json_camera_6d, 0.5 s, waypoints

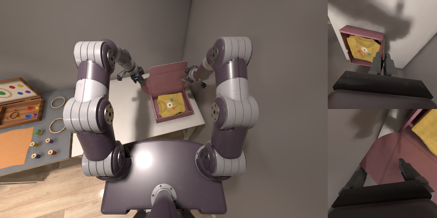R 156 -232 849, -13 -27 95, -59 80 15, 90. L -132 -168 816, 30 37 88, -27 -85 45, 14. Base. Head 0 62. Camera 1647, 0 -47 -88
{"right": {"position": [0.156, -0.232, 0.849], "rotation": [0.800, 0.540, 0.262, -0.587, 0.796, 0.151], "gripper": 0.090}, "left": {"position": [-0.132, -0.168, 0.816], "rotation": [-0.914, 0.375, 0.151, -0.274, -0.850, 0.450], "gripper": 0.014}, "base": [0.000, 0.000, 0.000], "head": [-0.002, 1.081]}

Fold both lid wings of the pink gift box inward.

{"right": {"position": [0.153, -0.228, 0.843], "rotation": [0.658, 0.694, 0.291, -0.741, 0.665, 0.091], "gripper": 0.090}, "left": {"position": [-0.129, -0.160, 0.810], "rotation": [-0.805, 0.592, 0.035, -0.533, -0.748, 0.396], "gripper": 0.014}, "base": [0.000, 0.000, 0.000], "head": [-0.002, 1.081]}
